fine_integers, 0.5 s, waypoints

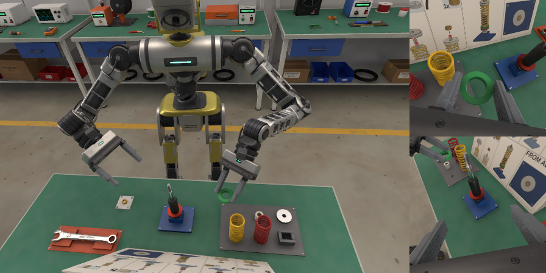R 450 -159 186, 37 71 -60, 89 -46 0, 95. L 506 140 131, 57 -45 -68, -62 -79 0, 47. Base. Camera 917 106 740, -74 -3 -67, 0 100 -5
45050,-15921,18584,-21004,-12792,-10529,9500,50640,14020,13050,25177,-8742,10947,4674,0,0,0

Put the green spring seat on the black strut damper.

45068,-15916,18583,-21002,-12792,-10529,9500,51009,5309,21129,24606,-9654,10680,3686,-15,0,1
